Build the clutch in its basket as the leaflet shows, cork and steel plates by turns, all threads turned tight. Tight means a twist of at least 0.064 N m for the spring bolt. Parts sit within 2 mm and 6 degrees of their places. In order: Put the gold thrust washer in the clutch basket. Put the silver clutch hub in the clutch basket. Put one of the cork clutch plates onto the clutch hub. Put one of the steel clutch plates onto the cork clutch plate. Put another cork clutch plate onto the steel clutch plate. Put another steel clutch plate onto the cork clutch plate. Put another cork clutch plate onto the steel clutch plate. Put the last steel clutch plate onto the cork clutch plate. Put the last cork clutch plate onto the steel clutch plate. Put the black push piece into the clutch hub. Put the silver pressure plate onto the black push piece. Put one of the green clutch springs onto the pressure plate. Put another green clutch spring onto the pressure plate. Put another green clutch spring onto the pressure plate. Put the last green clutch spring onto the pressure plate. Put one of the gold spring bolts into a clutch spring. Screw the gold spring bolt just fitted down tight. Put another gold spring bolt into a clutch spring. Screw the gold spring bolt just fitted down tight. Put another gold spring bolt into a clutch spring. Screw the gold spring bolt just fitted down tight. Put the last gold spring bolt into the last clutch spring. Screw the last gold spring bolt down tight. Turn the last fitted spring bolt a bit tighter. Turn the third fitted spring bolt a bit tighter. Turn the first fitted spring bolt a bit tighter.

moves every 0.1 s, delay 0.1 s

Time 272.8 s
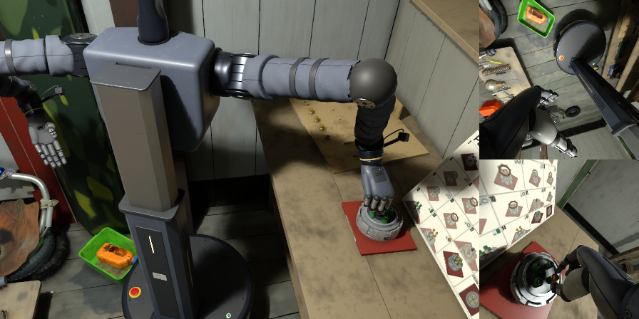C544 R595726440500600501524501403009t515530624i515564625m506544574r490540566l478539559e565614424 L355722496560509421510401496096t515512623i521394624m504394625r487393622l472396602e316634479

R501500500500505500500t500504500i500496500
R500500500500506500500t500504500i500496500
R500500499500506500500t500499500i500496500
R500500499500509500500
R500501500500525500500t501506499i501497499e505510501
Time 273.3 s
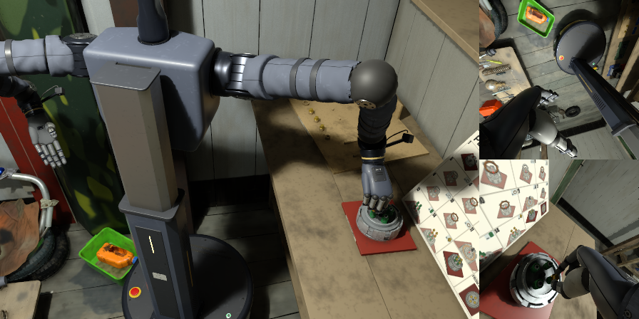C544 R595726440500600501513501401004t514532625i516558626m506544574r490540566l478539559e566615425 L355722496560509421510401496096t515512623i521394624m504394625r487393622l472396602e316634479

R500501500500543500500t502511497i501495498m500500497r500501498l501500498
R501500500500551500500r500500497e507516501
R501500500500552501500t502510497i500494498m500500497r500500497l501500497
R500500500501552501500t503510497i501492497m500500497r500500497
R500500499500552500500t503511497i502491497m500500497r500500497l500500498e500511496
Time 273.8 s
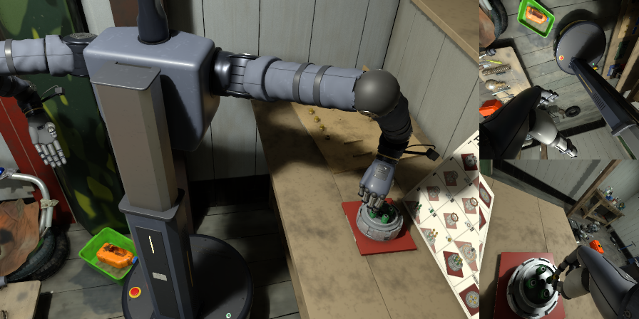C544 R595726441500600500434500425001t514535624i516558625m506544571r490540563l479539557e569622425 L355722496560509421510401497096t515512623i521394624m504394625r487393622l472396602e316634479

R500500499500552500500t503512497i502490497m500500497r500500497l500500498
R500500499500553500500
R501500499500553500500m500500497r500501497l500501498e490506486
R501500499500552500500
R500500499501552499500i501489496m500500497l500501498
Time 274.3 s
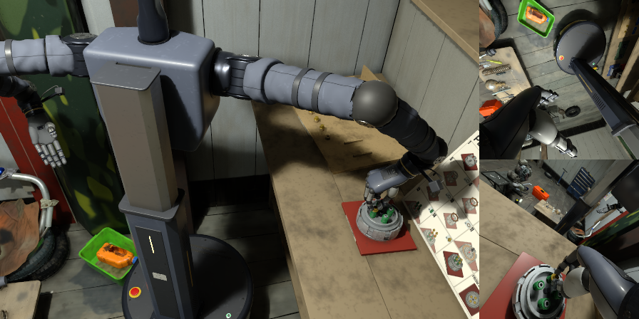C544 R595726441500600499400500505000t514536624i517558626m507544567r490540559l479540554e567626421 L355722496560509421510401497096t515512623i521394624m504394625r487393622l472396602e316634479

R500500499500553499500m500500497r499501498l500501498e476500476
R500500499500553500500
R500500499501553500500
R500500498500552499500t503511496m500501499r500502499l500501499
R500500498500549499500e468491480
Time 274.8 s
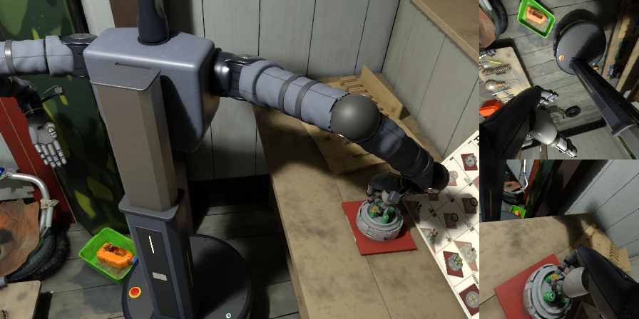C544 R595726441499600499451500587000t514535624i516557625m507544563r490542556l478541551e554625410 L355722496560509421510401496096t515512623i521394624m504394625r487393622l472396602e316634479

R500500499500531499500
hold
R500500499500501500500
hold
Rt501508498i501492498
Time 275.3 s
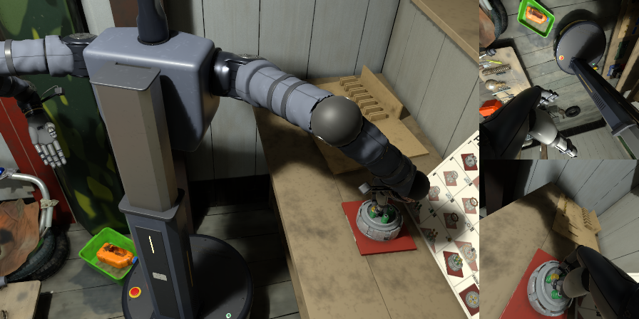C544 R595726441500600500496500600001t515535624i516558625m507545562r490543556l478542551e546622405 L355722496560509421510401496096t515512623i521394624m504394625r487393622l472396602e316634479

Rt500503499i500497499
R500500499500495500500t500499500i500501500
R500500499500478500500t500498500i500502500
R500501500500461500500t500496500i500502500
R500501500499453500500t500496500i500502499e529510518
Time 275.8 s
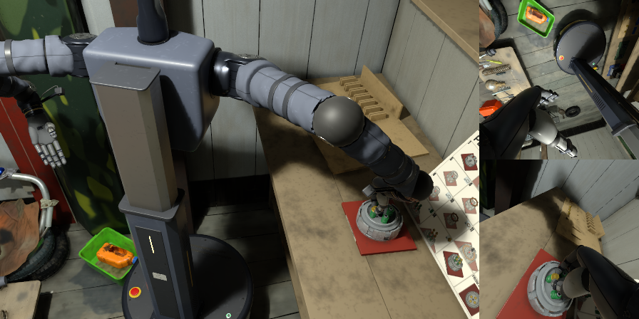C544 R595726441500600500473500596004t515534624i516561626m507545562r490543556l478542551e551624408 L355722496560509421510401496096t515512623i521394624m504394625r487393622l472396602e316634479

R500500500499452500500
R500500500500452500500i499502499
R500500501500452500500m500500501
R499500501499452500500i500501500m500500502r500499502l500499501e519501519
R499500500499452500500t500499500m500499507r500498506l501498505
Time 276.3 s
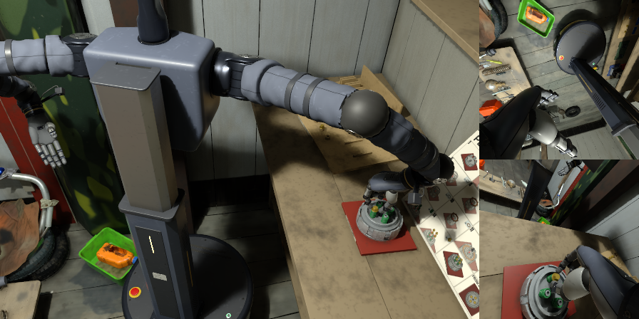C544 R595726440501600500407501536009t515531624i515564625m507545563r490543556l478542551e564626418 L355722496560509421510401496096t515512623i521394624m504394625r487393622l472396602e316634479

R500500500499453500500m500499504r500498504l501497505
R500500500499453501500m500499507r500499506l501498505e509497512
R500500500500452501500m499500505r500499505l500500503
R500500501500452500500m499500505l500501503
R500500500499453499500r500500502l500500502e500492503
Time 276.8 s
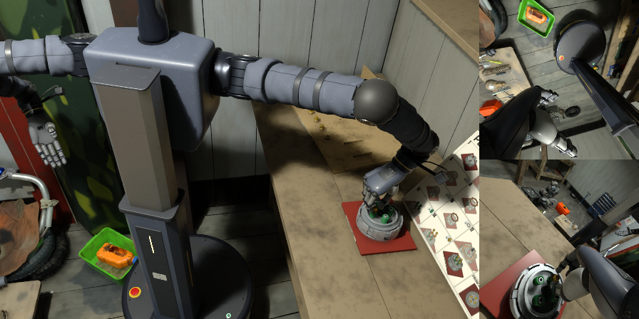C544 R595726440500600501415500447009t515530624i515564625m506543572r490540564l478539557e569623425 L355722496560509421510401496096t515512623i521394624m504394625r487393622l472396602e316634479

R500500500500453499500m500500502r500500501
R500500500500453500500
R500500500499453500500e495487499
R501500500500453499500
R501500500500456499500
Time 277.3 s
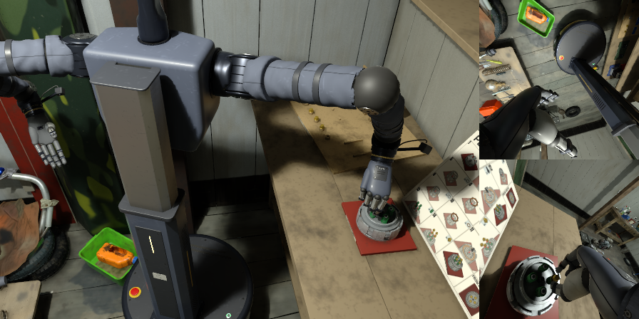C544 R595726440500600501491501400009t515530624i516564625m506543574r490540566l478539559e566616424 L355722496560509421510401496096t515512623i521394624m504394625r487393622l472396602e316634479

R500499500500473500500
R499499500500491500500
hold
Rl501500501
hold
